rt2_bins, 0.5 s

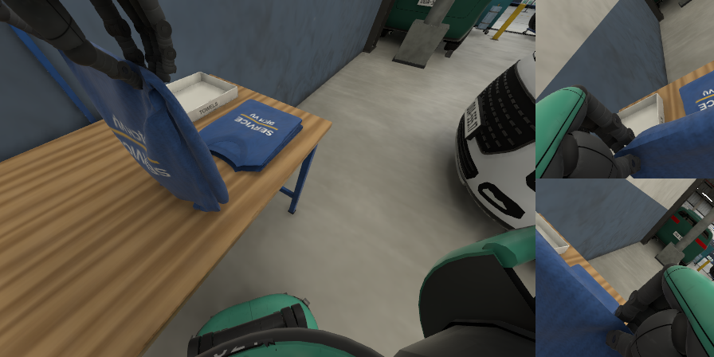R 410 62 356, 32 -18 -93, 81 -46 37, 1, tips 19 35 124, 21 53 126, 2 49 126, -13 47 122, -28 49 109. L 570 200 357, 30 -22 -93, -75 55 -37, 3, tips 14 -34 124, 22 -52 126, 3 -52 126, -13 -49 122, -28 -49 110. Base. Head -15 42. Camera 151 -20 448, 59 -19 -78, -26 -97 5

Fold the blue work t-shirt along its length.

0 128 128 128 128 128 128 255 128 128 128 128 128 128 128 128 128 128 128 128 128 128 128 128 128 128 128 128 128 255 128 128 128 128 128 128 128 128 128 128 128 128 128 128 128 128 128 128 128 128
